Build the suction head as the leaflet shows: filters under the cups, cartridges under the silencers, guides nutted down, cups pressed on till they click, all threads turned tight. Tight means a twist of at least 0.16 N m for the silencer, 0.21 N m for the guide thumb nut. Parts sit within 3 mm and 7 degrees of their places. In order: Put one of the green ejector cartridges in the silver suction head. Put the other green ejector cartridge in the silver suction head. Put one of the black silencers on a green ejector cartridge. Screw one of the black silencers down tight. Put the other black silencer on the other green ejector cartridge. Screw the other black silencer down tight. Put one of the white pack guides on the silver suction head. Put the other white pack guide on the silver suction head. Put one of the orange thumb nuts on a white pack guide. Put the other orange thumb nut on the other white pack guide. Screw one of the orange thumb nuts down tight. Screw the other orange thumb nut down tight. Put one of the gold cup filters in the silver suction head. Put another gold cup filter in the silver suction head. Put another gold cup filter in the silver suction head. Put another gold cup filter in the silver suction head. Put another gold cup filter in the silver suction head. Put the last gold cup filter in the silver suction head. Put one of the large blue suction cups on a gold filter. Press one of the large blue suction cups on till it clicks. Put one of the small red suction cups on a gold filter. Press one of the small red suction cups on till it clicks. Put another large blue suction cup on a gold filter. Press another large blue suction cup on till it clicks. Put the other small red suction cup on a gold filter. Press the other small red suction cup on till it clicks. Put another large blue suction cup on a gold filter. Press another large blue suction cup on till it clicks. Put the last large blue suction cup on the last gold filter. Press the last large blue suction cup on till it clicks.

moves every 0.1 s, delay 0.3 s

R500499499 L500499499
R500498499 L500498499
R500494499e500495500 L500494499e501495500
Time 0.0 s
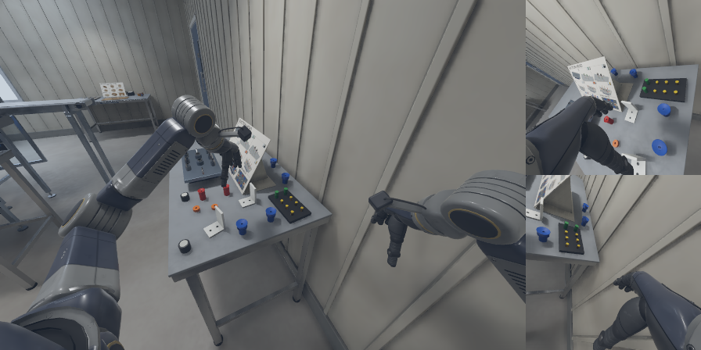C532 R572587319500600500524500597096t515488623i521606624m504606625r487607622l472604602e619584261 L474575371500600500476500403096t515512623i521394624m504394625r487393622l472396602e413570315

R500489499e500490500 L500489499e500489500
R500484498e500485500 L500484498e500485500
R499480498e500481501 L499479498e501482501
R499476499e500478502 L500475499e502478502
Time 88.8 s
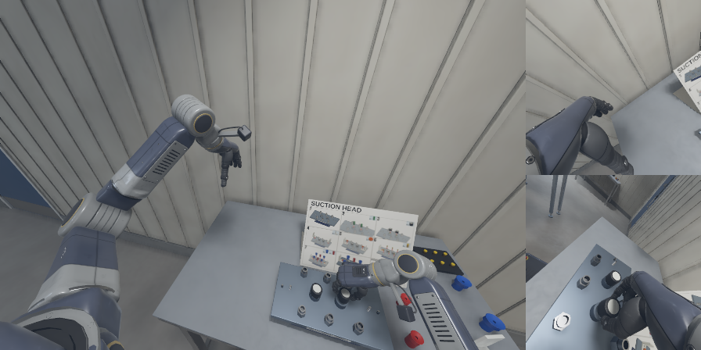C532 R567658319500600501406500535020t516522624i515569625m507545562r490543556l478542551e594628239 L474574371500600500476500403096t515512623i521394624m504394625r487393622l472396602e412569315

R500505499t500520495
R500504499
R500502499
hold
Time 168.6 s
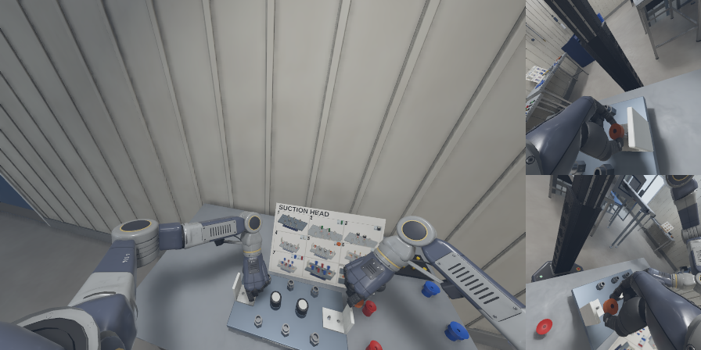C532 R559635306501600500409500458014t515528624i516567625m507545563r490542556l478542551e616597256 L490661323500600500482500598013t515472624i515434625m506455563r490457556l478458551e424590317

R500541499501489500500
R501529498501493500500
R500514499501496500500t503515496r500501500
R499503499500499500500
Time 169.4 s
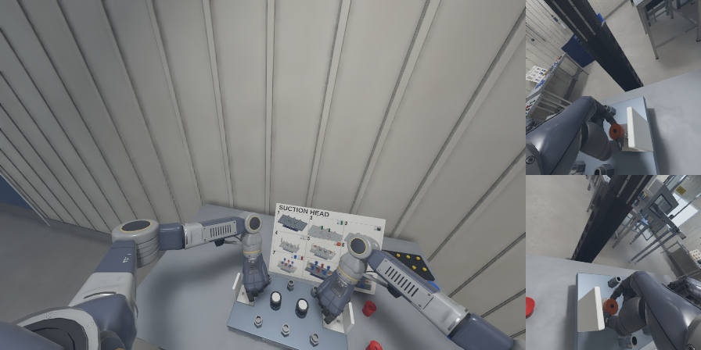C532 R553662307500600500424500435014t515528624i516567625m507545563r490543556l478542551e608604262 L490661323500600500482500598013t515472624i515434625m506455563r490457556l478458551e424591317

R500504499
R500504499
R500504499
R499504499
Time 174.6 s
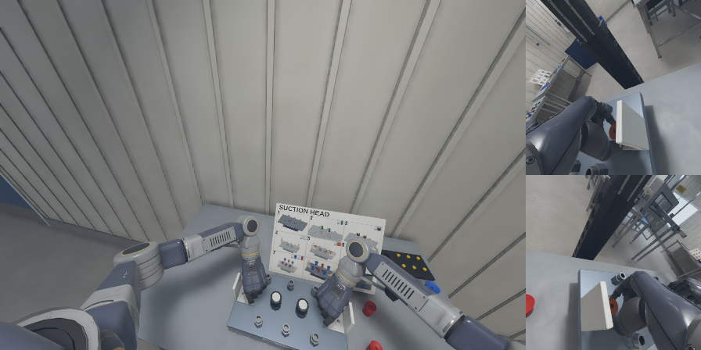C532 R553666307500600500424500435014t516528624i516567625m507546563r490543556l478542551e607606262 L490666323504600498482503598013t515473624i515434625m506455563r490457556l478458551e425605309

Rt500501500i500499500 Lt500499500i500500501
R499500499500499498500t500498500i500501500 L500500498501499502500t500501500i500498500
R499500499499497494500t500497500i500503500 L501500498503497507500t500502500i500497500
R498499499497495491500 L502500498504496511500t500503500i500497500
R498499499497495491500 L502500498504496512500i500498500
R498500500497486493500t500498500m500499503r500499502l500499502 L502500498504487509500
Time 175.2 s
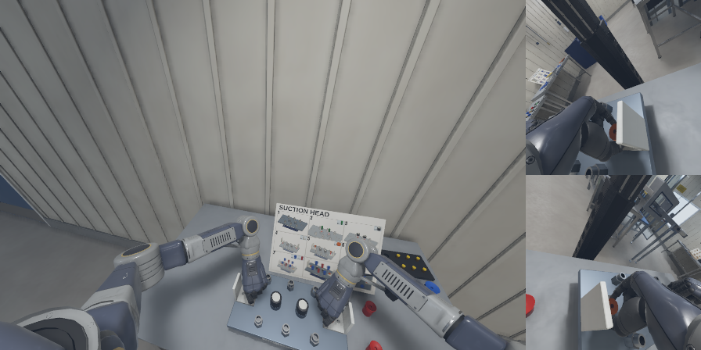C532 R553666307503600500425502434017t515526624i515569625m507546563r490543556l478542551e606605264 L490666323501600499480501598016t515475625i515432626m506455563r490457556l478458551e426604310

R499500499495469497500m500498507r500497504l500499503 L501499498505469504500m500501503r500502502l500501502
R499499499494458501500m500498507r500498506l501498506e475485535 L499499499506457499500i500499500m500501506r500501504e468514473
R498499499494454502500m500499507r500499505l501499503e475480534 L498499499507455498500m500500506l500501502
R499499498495464501500m500500505r500500504e480479528 L498499499507454498500m500500504r500500503
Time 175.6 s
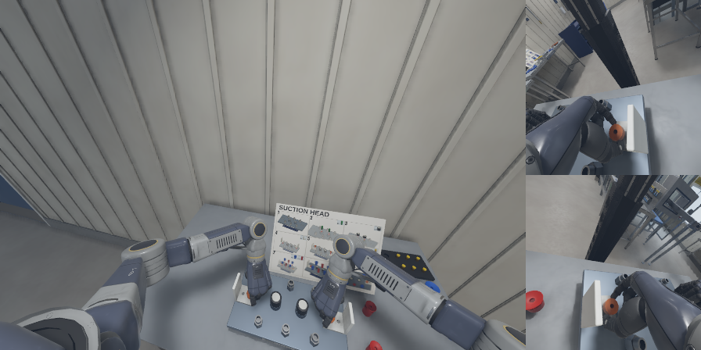C532 R553666307515599497439506421019t515523624i515571625m507545564r490542557l478541552e600601274 L490667322485599503464492593020t515477625i515430625m506455563r490457556l478458551e424605309

R500499498497484500500r500499503l500500502 L500499499507454498500m500500504r500500503l500500502
R501499499r500500502 L501499499507454498500m500500502l501502503
R502500499500500500500r500500502 L502499498507454499500m500500502r500500502l501502503
R501500499l500500502 L501500498506454499500m500500502r500500502l501501504
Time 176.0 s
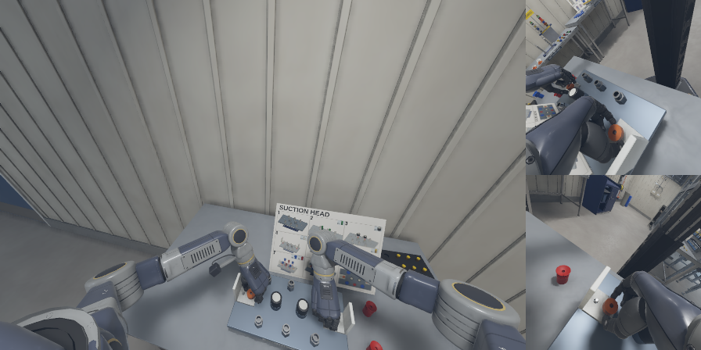C532 R553666307515599497492498400019t515523624i516571625m507543573r490540563l478540556e593594284 L490666323485599503413486547020t515478625i515429625m506456569r490458560l478459553e412613292

L500500499507454498500r500500502
L500500499507455498500m500500502r500500502
Rl501499501 L500499499507455499500
L500499499505464500500r500501501
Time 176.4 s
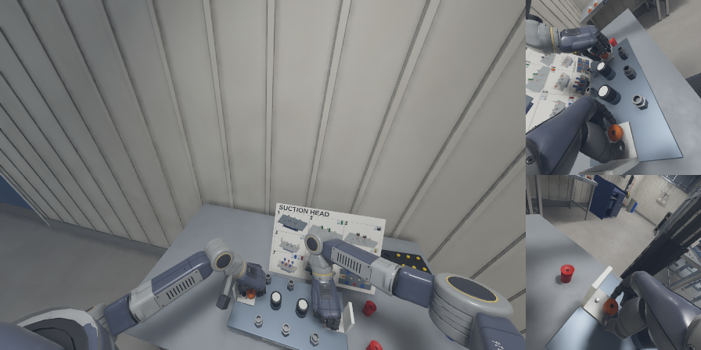C532 R553666307515599496493498400020t515523624i516571625m507543574r490540566l478540558e592594285 L490667323485599503404486478020t515478625i515429625m506456572r490458563l478461558e409623272

L500499499503483500500m500500501
hold
L499501500500500501500r500501501
hold
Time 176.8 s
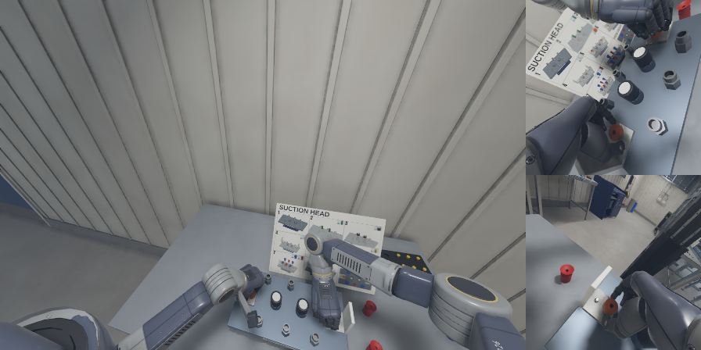C532 R553666308515599496492498400020t515523624i516571625m507543574r490540566l479539560e593594285 L490666323486599503431493428020t515478625i515429625m506457574r490459565l478461559e416630260

hold
hold
hold
R501499498
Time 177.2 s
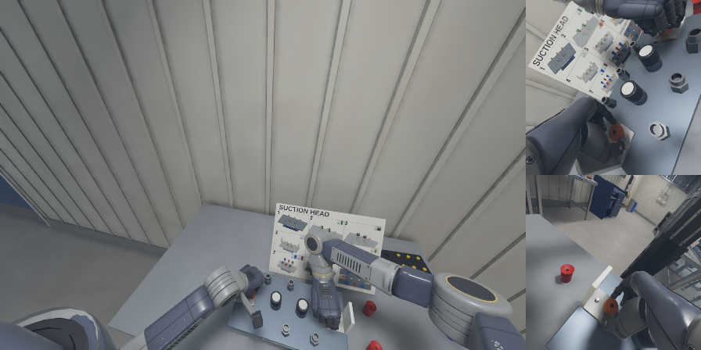C532 R553666307515599496492498400020t515523624i516571625m507543574r490540566l479539560e593594285 L490666323486599503432493427020t515478625i515429625m506457574r490460566l478461559e417630259

hold
hold
hold
Rt500504500i500496500 Lt500494500i499505500
R500500499500501500500 L500500498500501500500
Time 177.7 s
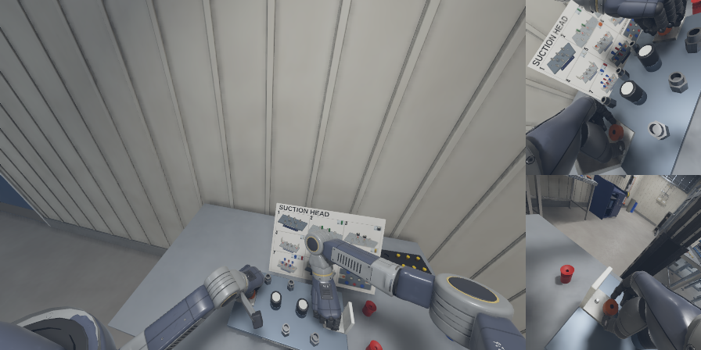C532 R553666307515599496492498400020t515523624i516571625m507543574r490540566l479539560e593594284 L490666323485599503432492427020t515478625i515429625m506457574r490460566l478461559e417630260

R500500499501502500500t500504500i500496500 L500500499500502500500t500495500i500505500
R500500498501503500500t500499500i500496500 L500499499500503500500t500499499
R500500498501508500500t500503499i500496499 L500500499499508500500t501492498i502508498m500500499r500500499
R500500499502517500500t501511498i501491498m500500498r500501498l500500498 L500500499497516501500t501486496i502514496m500500497r500500497l501500497
R500500499505532499500t502518496i502486496m500500497r500500497l501500497e519506482 L500500498495530501500t501482495i502518494
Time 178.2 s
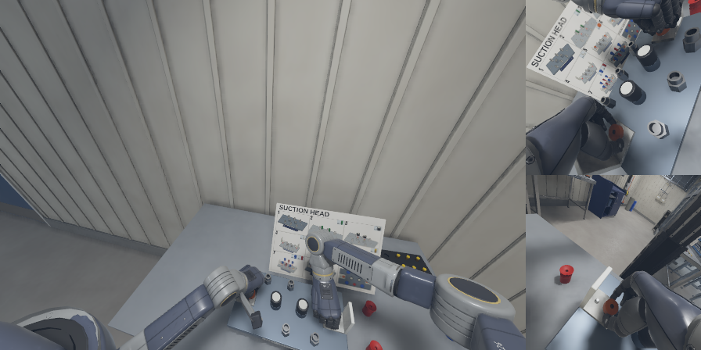C532 R553666307515599497490498401015t515525624i516567626m507543574r490540566l479539560e593594284 L490666323486599504430492429015t515474625i515432626m507457574r490460566l478461559e416630260

R501499499507545498500i502485495m500500497r500500497 L500500498494542501500i502517495m500500497r500500497
R501499499508550498500t502518495i502484495m500500497r500500497l501501497 L500500498493547502500m500500497r500500497l501499498e486472548
R501500499508551498500m500500497r500500497 L500499498493549502500m500500497l501499498
R501500499508552498500t503517495m500500497r500500497l500500498e525514452 L500499499493549501500m500500497r500500497l500500498
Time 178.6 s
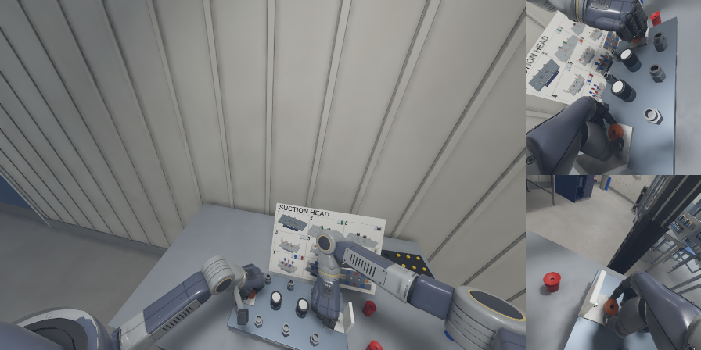C532 R553666307515599496447505415013t514527624i516566625m507543571r490540563l479539557e602597276 L490666323485599503407487465012t515473624i515434625m507457571r490460563l479461556e409623272

R501499499509552498500m500500497r500500497l500500498 L500499499492548501500m500500497l500500498
R501500499509552498500 L500499498493548502500m500500497r500499497l500500498
R502500499508552498500t504518495m500500497r500501497l500501498e508515449 L500499498493548502500
R502500499508551497500 L501499499493548502500m500500497r500499498l500499498
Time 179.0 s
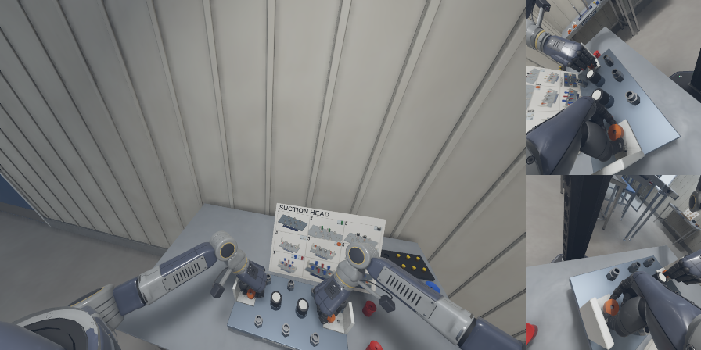C532 R553666307515599496403514479013t514527624i516566625m507544567r490540560l479540554e612604255 L490666323485599503409485538013t515473624i515434625m507456567r490460560l479460554e411612293

R502500498508550497500 L501500499493549502500
R502500498508550497500m500501498r500501499l500501499 L500499498493549501500
R501501498508550497500 L500499498493548501500t500482495m500499499r500499499l500499499e541483525
R501501498507550496500 L501500498493548502500
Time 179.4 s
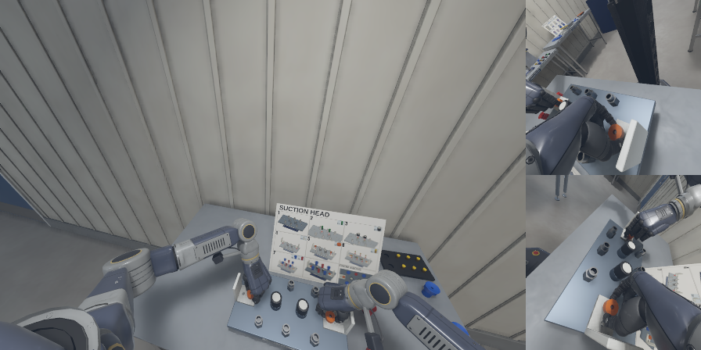C532 R553666307514599496418514555013t515527624i516566625m507544564r490541557l479541552e613612233 L490667323485599503460491591013t516473624i515434625m507456564r490459557l478459551e425604310

R501500498507548496500t502517495r499501499 L501499498494545502500e539478520
R501499498505530497500 L500499498497528501500t499483495r499499499
R501499498502510498500 L500499498499510501500
hold
